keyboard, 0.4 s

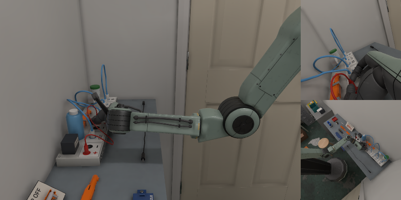R -213 416 851, -75 50 43, 48 -2 88, 0, tips 22 43 128, 25 68 130, 8 54 76, -14 52 68. Base. Camera 467, 0 37 93, 100 0 0

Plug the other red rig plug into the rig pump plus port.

> f2 w1 thumb -2 -19 9 index -2 17 11
